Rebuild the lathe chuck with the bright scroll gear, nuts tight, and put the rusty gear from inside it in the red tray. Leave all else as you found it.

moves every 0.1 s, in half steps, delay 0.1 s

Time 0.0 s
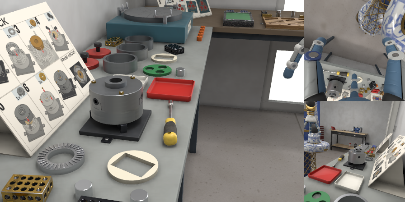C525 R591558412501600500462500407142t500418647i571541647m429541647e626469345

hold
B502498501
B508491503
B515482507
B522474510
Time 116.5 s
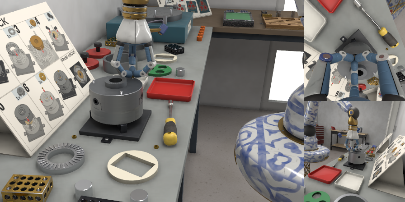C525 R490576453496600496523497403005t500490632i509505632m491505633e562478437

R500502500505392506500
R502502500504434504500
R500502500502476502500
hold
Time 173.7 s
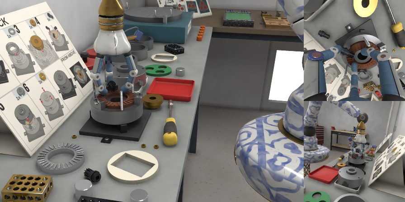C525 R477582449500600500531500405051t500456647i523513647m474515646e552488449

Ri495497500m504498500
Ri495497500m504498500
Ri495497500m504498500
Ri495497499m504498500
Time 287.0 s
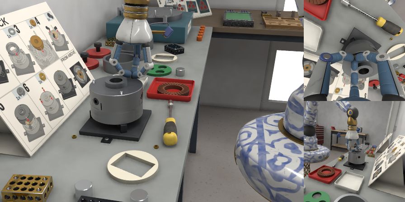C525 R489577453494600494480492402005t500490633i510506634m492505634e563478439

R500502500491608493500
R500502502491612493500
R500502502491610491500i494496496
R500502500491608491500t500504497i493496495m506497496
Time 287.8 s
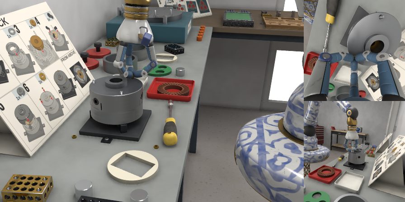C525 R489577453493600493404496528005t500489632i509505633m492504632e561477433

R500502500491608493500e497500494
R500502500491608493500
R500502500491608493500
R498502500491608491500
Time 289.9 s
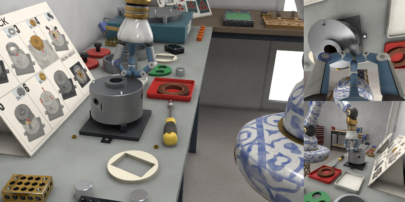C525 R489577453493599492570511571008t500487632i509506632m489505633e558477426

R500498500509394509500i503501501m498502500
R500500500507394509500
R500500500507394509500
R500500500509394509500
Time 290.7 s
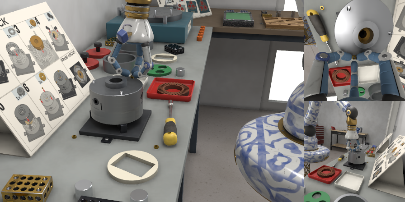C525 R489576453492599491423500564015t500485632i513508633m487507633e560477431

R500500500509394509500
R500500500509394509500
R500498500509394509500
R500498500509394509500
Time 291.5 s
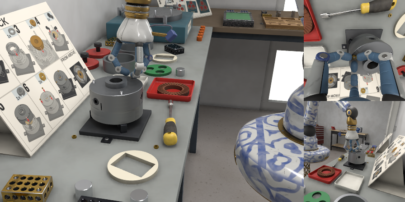C525 R489576453492599492442489419014t500485632i513507633m487507633e563478437

R500504498505440506500t500505500i495498500m505497500
R500502500502488502500t500504500i499500500m505497500
R500502500496544496500t500500499i499499499m501499499
R500502500491588491500t500502498i496497497m504497496
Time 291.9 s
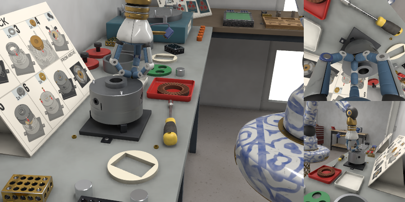C525 R489577453492599492484491402005t500490633i510506633m492505634e563478439

R500502500491606489500t500503497i494497496m505496495
R500502500491610491500m504497496
R500502502491610491500i494497496m505497496
R500502502491608491500t500504497
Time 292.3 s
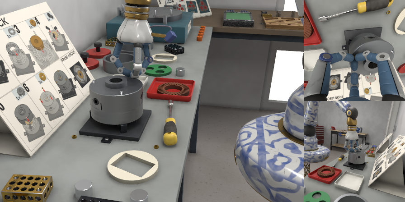C525 R489577453492599491422488439005t500490632i509505633m492505633e562478436

R500502500489608491500t500505497i493496495m506496496
R500502500489608491500e497500494
R500502500491608489500i492495494m507496495
R500502502491608489500
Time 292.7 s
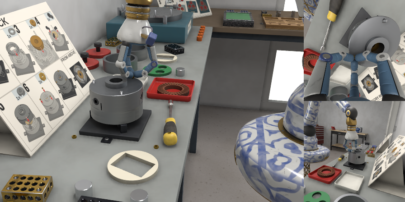C525 R489577453492599491402493518005t500490632i510505633m492505632e561477434

R498502502489608491500
R498502502489608491500
R498502500489608491500
R498502500491608491500
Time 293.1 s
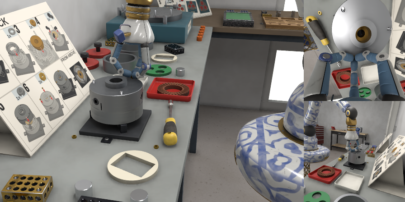C525 R489577453492599490447504585005t500489633i509505633m492504632e560477431

R498502502491608489500
R498502502489606489500
R498502502489606491500
R498502502491608491500
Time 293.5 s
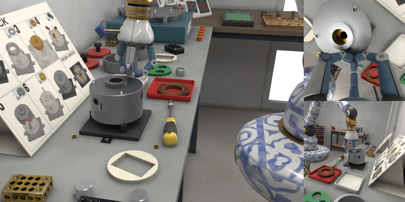C525 R489577452491599490527512595005t500489633i509504632m491504632e559477428

R498502502491608489500
R498502502491600491500
R498502502493562495500t500506496i494496496m508497496
R498502502498522498500
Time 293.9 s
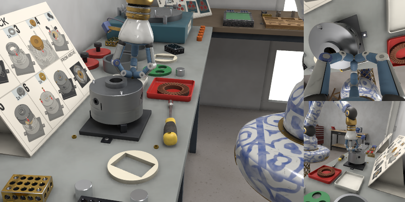C525 R489577452491599490588513545005t500489633i509505632m491504633e558477425

hold
hold
R498500502500490500500t500505497i495497497m506498497
R498500502502478502500t500502499i498499499m502499499
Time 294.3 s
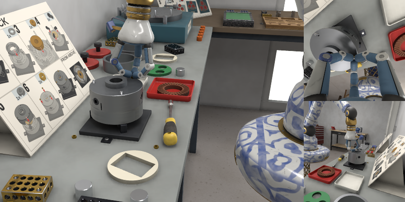C525 R489577452491599490592512536005t500489633i509505632m491504633e558477425

R498498502507444505500t500499500i501500500m499500500
R498498502509410509500t500498500i502501500m499501500
R498498502509394511500t500497500m498501500
R500498500509392511500t500497500i503502500m498502500
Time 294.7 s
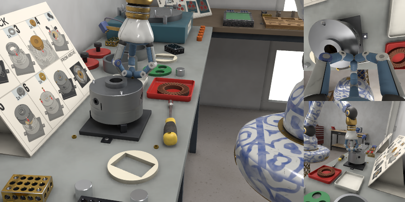C525 R489577453491599490570513570006t500488633i509505632m490504633e558477426

R500500500509394511500t500497500i503502500m497502500
R500500500509394511500
R500500500509396511500
R500500500511394511500m499501499
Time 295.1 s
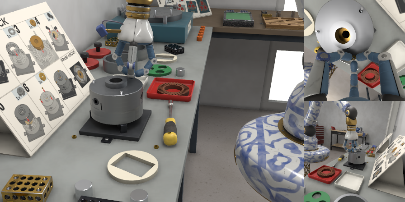C525 R489577453491599490495510599013t500485633i512507632m487506633e560477429

R500500500511394511500
R500500500509394511500
R500500500509394511500
R500500500511394511500
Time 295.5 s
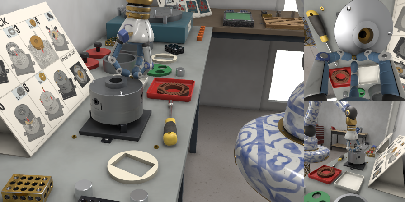C525 R489577453491599490423500564015t500484633i513507632m486507632e561477432

R500498500511396511500
R500498500509394511500
R500500500509394511500
R500500500511396511500
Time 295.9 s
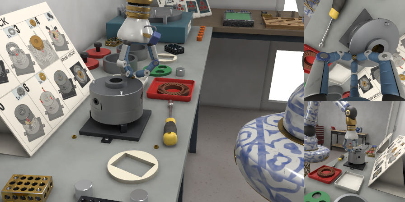C525 R489576453491599489401489488015t500484633i513507632m486507632e562477435

R500500500511394511500
R500500500511394511500t500504499i498499500m502499500
R500502500511396511500t500506499i496498500m504498500
R500504500509402511500
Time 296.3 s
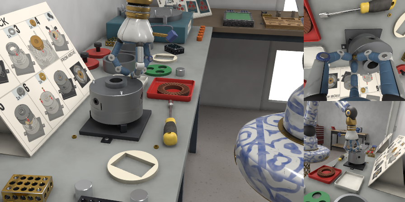C525 R489577453491599490443486419014t500485633i513507632m486507632e563478438

R500502500505440506500t500504500i496498500m504498500
R500500500502488500500i501500500m504498500
R500502500496542496500t500499500i501500499m504498500
R500502500491586491500t500501499i498498498m501499499
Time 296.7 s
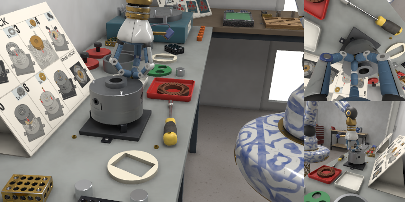C525 R489577453492599490484489402006t500490633i510506633m491505633e563478440

R500502500489606489500t500503498i494497497m503498497
R500502500489610489500t500506496i491496495m506496494
R500502500489608489500
R500500500489608487500e497500494
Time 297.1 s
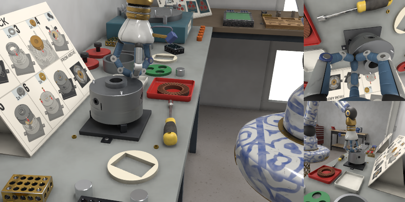C525 R489577453491599489422486440006t500490632i510506633m491505633e563478436

R500500500489608487500
R498500500489606489500i492495494
R498500500489606489500
R498500502489608489500
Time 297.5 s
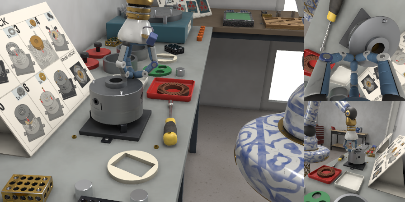C525 R489577453491599489402493518006t500490633i510506633m491504632e562477434

R498500502489608489500
R498500502489608489500
R498502502487608489500
R498502502487608489500
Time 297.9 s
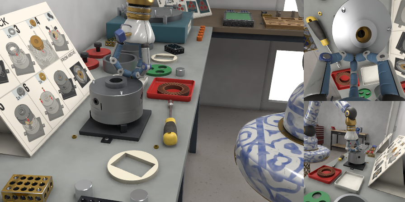C525 R489577452490599489447504585006t500489633i509506633m490504632e561477431

R500500502489608487500i494495495m507499496
R500500502489608487500
R500502502489608489500
R500502502489606489500
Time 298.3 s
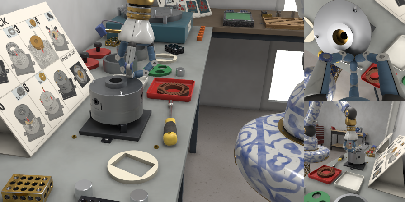C525 R489577452490599488528514595005t500489633i508506632m491504632e559477428

R498500502489606487500t500507495i496495497
R498500502489600489500
R500500502493562493500
R500500504
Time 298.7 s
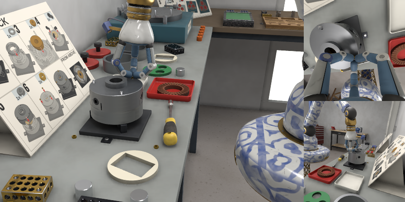C525 R489577452489599488588515545005t500490633i508505632m490505632e558477425

R500500504500502500500
hold
Rt500505497i497497498m506498497
R500500502500492500500t500502499i499499499m502499499
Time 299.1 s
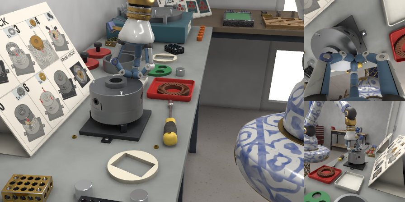C525 R489577452489599488592514536005t500490633i508505632m490505632e558477425

R500500502502478502500t500499500i501500500m499500500
R500498502507444507500t500498500i501501500m499501500
R500496502509410511500t500497500i502502500m498502500
R500498502511396513500t500497500i503502500m498502500
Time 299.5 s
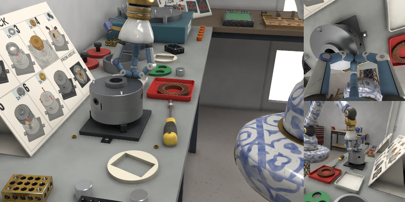C525 R489577453489599488582515555006t500489633i509505632m489505632e558477426

R500500500511394513500t500497500i503502500m498502500
R500500500511394513500i503501501
R500500500511394513500m499501500
R500500500511394513500
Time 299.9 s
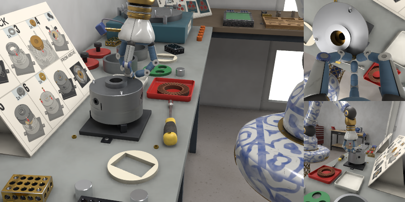C525 R489577453489599488515514598013t500485633i512508632m487507632e560477429

R500498500513394513500
R500498500511396513500
R500500500511396511500
R500500500511394513500
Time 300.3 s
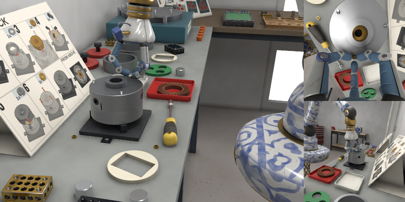C525 R489577453489599488438503579014t500485633i513508633m487507632e561477431

R500500500511394513500
R500500500511396513500
R500500500511396513500
R500500500513394513500
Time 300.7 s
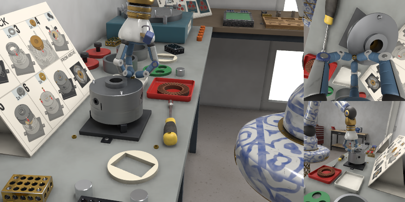C525 R489577453489599488401491509014t500485633i513508633m487507632e562477434

R500500500513394513500
R500498498511394513500
R500498498511396513500t500503500i498498500m502499500
R500502500511396513500t500506500i496497500m504498500
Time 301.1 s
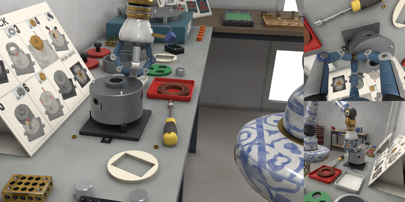C525 R489577453490599488427484433014t500485633i513508633m487507632e563478437

R500504500511402513500i496497500
R500502500507440507500t500505500i495498500m504498500
R500502500502488502500i500500499m504497500
R500502500495542494500t500500499m504497500
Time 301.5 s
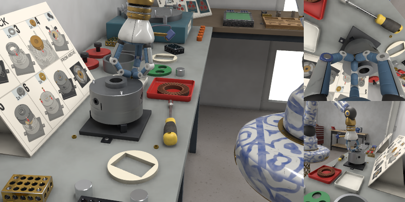C525 R489577453490599488485487402005t500490633i510506633m491506633e564478440

R500502500489586489500t500502498i496497498m502499498
R500502500487606487500t500504496i493496496m504497495
R500502500487610487500t500506497i492496496m505497495
R500502500486610485500t500506497i492495495m506497495
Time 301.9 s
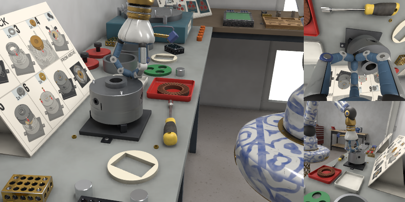C525 R489577453489599488437484424005t500491633i510506633m491505633e563478438

R500502500486608485500t500506496i491495494m507496495
R498502500487608487500i491494494
R498502500487608487500
R498502502486608485500
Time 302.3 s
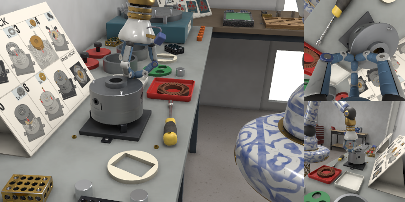C525 R489577453489599487401488497004t500491633i510506633m491505632e562477434

R498502502486608485500
R498502502487608487500
R498502502487608487500
R498502502486608485500e495500494
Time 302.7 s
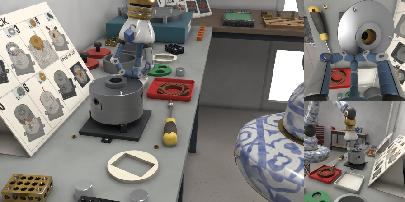C525 R489577452488598487431502572004t500490633i510505633m491504632e561477432

R498502502486608485500
R498502502487608487500
R498502502487608487500
R498502502486608485500i492496494m507499495
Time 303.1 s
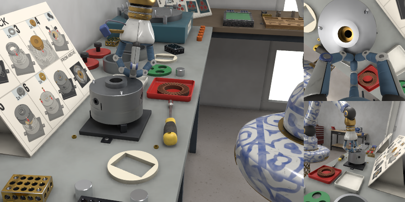C525 R489577452488598487506514599004t500490634i509504633m491504632e560477429

R498502502486606485500
R498502502486608485500
R500502504489600487500
R500502502493562493500
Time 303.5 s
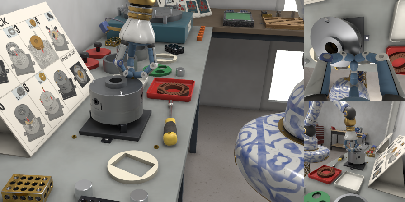C525 R489577452488598486578518560004t500490634i508505632m490504632e559477427

R500502502498522496500
hold
Rt500507495i494496496m509497495
Rt500505497i495497497m507498496
